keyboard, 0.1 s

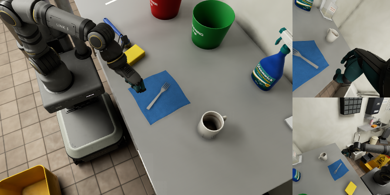R -55 671 405, 1 100 -2, 73 -2 -69, 11, tips 14 22 91, 15 56 91, 5 36 62. Camera 842, -2 88 48, 100 2 0

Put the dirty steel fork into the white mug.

> d12 f15 w11 q2
